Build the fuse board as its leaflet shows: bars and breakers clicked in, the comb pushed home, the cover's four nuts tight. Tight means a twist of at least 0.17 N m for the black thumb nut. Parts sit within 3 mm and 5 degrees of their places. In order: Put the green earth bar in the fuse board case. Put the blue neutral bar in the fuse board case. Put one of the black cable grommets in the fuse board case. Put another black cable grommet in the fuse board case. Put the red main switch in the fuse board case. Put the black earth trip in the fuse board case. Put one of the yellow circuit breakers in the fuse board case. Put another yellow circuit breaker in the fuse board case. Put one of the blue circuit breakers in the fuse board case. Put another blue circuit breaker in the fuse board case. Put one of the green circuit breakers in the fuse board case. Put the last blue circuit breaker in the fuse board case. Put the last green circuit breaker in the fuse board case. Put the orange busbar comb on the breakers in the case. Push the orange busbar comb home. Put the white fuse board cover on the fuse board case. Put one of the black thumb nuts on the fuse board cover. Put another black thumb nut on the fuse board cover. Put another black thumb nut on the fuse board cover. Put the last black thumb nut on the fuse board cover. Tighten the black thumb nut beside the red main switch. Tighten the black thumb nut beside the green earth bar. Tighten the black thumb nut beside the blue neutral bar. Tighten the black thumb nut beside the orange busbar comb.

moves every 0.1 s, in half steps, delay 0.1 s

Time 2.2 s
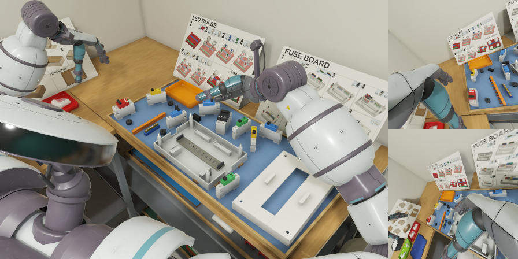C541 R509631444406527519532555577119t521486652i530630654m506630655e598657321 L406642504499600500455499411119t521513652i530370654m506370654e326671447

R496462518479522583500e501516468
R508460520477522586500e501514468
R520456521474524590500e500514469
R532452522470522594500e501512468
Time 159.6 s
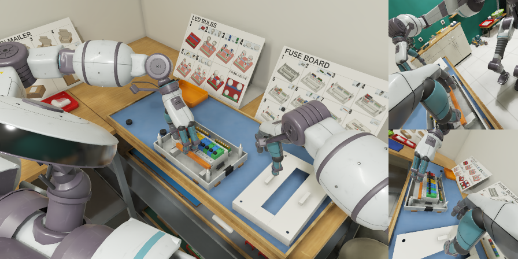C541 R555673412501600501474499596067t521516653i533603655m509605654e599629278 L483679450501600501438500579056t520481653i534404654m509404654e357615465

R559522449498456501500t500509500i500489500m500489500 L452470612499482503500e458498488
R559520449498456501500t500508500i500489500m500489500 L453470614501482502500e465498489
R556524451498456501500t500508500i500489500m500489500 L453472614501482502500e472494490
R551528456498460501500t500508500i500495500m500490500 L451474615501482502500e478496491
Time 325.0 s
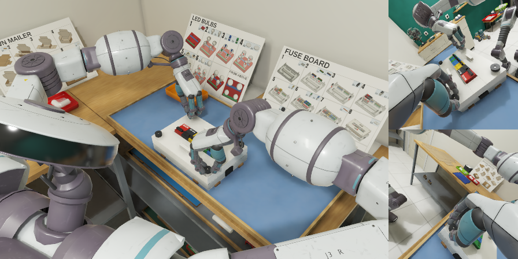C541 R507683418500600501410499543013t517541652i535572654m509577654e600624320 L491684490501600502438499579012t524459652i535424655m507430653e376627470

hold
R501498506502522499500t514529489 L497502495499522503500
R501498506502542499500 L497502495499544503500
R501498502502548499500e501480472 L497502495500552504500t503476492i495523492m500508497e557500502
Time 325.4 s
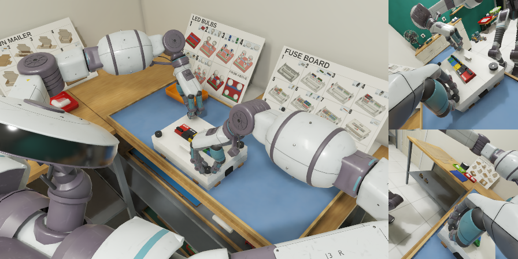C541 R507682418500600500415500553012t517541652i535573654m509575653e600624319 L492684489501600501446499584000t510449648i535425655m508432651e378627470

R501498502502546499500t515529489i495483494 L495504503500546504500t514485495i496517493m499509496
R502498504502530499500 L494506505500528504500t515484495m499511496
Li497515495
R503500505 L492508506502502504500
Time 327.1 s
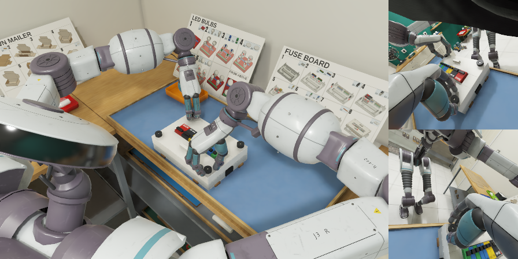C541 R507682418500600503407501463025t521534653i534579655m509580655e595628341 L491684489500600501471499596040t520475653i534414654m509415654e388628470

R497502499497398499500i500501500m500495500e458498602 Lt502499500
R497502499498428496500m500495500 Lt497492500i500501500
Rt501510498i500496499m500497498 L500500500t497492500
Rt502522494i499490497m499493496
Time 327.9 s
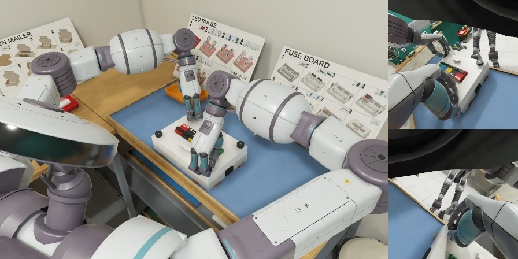C541 R507682419500600501437501422014t522541652i534576653m508574653e589628356 L491684489500600501470499595037t522471653i534413655m509414655e388627470

R501498497500530500500
R501498497500568500500e530500435
R501500497501590502500e536492412
R501500497501592502500
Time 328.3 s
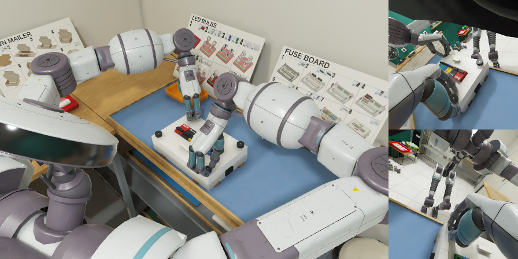C541 R507682418501600501411501454013t517541652i534574653m510575654e593627346 L491684489499600501470499595037t522471653i534413655m509414655e388628470

R501498497501564502500t510527490i498490496m498485493
hold
Rt516527490i497492497m498483492
R498498501503502501500
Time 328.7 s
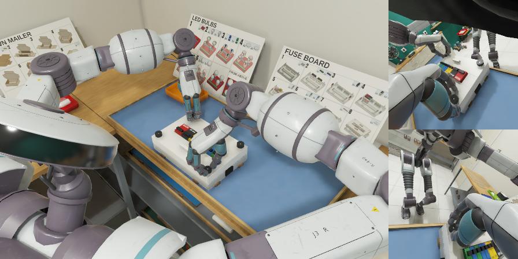C541 R507682418500600501402500480012t513542651i534573653m508576654e596627337 L491684489500600501470499595037t522471653i534413655m509414655e388628470

R498498501
Rt515523492i498492497m500486494 Lt500501500i500499500m500499500
Rt507510498i499496499m500494498 L496490505t500504500i500496500m500495500
Rt499500500i501500500m500501500 L491476509t500507500i500492500m500492500
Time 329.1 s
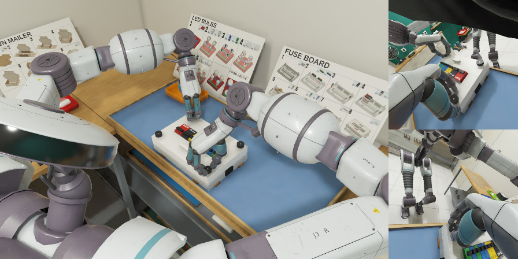C541 R507682418500600502402500480013t513542651i534573653m508576654e596628337 L491684489499600501470499595040t521472653i534412655m509412655e388627470

Rt500499500i500501500 L480452522t500510500i500490500m500490500e492474497
R500500500500502500500 L465434536t500509500i500492500m500492500e487468497
R500500500t501500500i499501500m500501500e500496500 L453420549e484462495
L447420554498500501500e489470497
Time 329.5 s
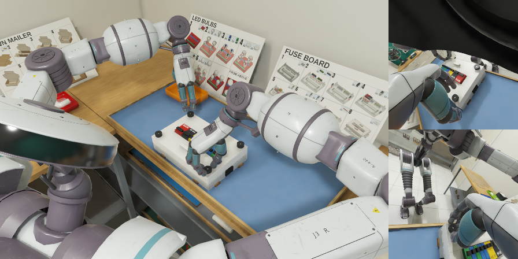C541 R507682418500600501402500480016t511540651i534575653m508577654e596628337 L484671496500600501470499595060t521482653i534402655m509401655e385622470

R504490498t501496500i500504500m500505500 L452424551e493470495
R509478491t506490501i500510500m500508500 L458446542498500501500e495476496
R522454477t508486501i500514500m501511500 L473466530
R535438464t506487501i500514501m501511500 L486490516
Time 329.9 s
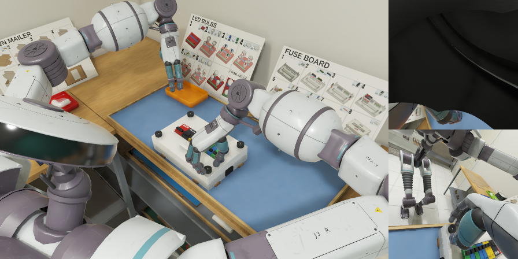C541 R509677416500600502402500481035t517530652i534586654m508586654e597625333 L475658506501600500470500595062t521483653i534401655m509401655e384616469

R548426453498500501500t503489501i500512501m501511500 L496502505
R553422446t502491501i500510501m500510501e513478433
R550432448497500499500i500505500m500506500e506478438 L500500500
R542448456t501497500e504486451
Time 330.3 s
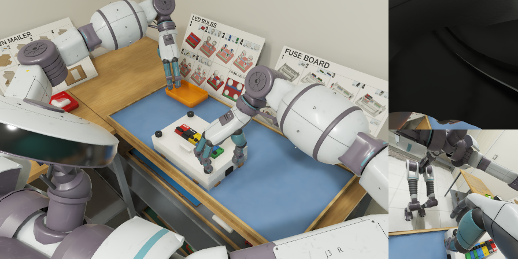C541 R518663406500600502402500481059t521519653i534599655m509598655e599622322 L475658506500600500470500595062t521483653i534401655m509401655e384617469

R528472472e503496467
R517490485e502498481
hold
hold
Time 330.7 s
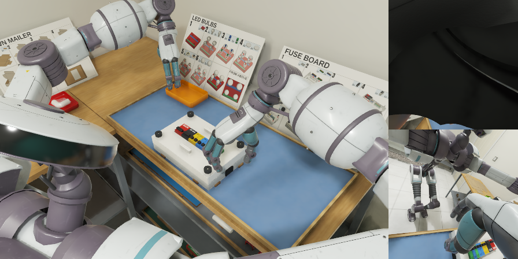C541 R524658401500600501402500481061t521517653i534599654m509599654e600621314 L474658506500600500470500595062t521483653i534401655m509401655e384617469

hold
hold
hold
hold
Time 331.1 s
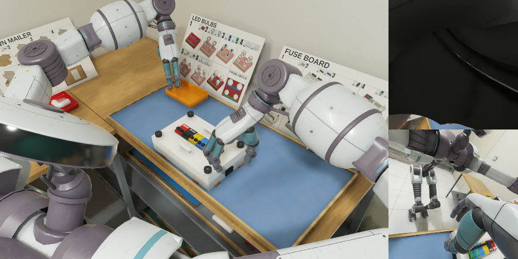C541 R524658401500600500402500481061t521517653i534599654m509599654e600620314 L474658506500600500470500595062t521483653i534401655m509401655e384617469

hold
hold
hold
hold
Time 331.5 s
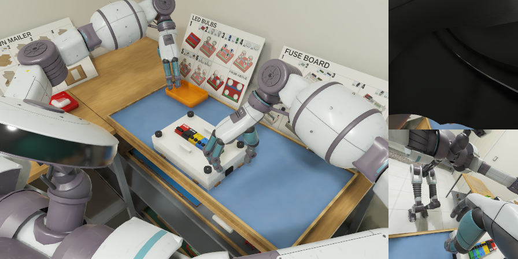C541 R524658401500600500402500481061t521517653i534599654m509599654e600620314 L474658506500600500470500595062t521483653i534401655m509401655e384617469

hold
hold
hold
hold
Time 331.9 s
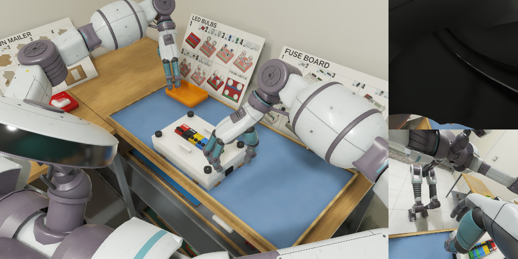C541 R524658401500600500402500481061t521517653i534599654m509599654e600620314 L474658506500600500470500595062t521483653i534401655m509401655e384617469

done
